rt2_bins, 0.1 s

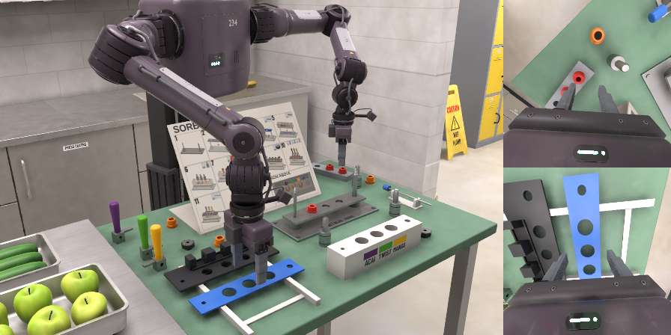R 502 -341 54, 0 0 -100, 97 -26 0, 74. L 345 308 73, 0 -1 -100, 53 -85 1, 42. Base. Camera 1066 -984 604, -61 71 -36, 77 64 -2

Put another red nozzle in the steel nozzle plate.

0 128 128 128 128 128 128 84 127 132 127 128 128 126 157 128 128 128
